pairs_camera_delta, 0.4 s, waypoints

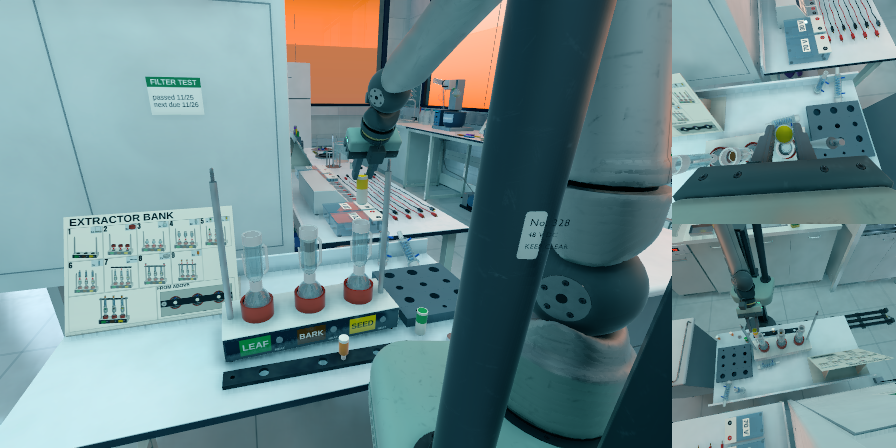R 63 -120 781, -15 54 83, 97 -7 22, 26. Base. Camera 569, 1 -93 -36

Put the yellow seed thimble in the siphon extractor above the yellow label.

position x=-1 y=+33 z=-10 rotation rx=+0.0 ry=-1.4 rz=-0.5 grip=-25 | base forward=+0 left=+0 turn_left=+0.0
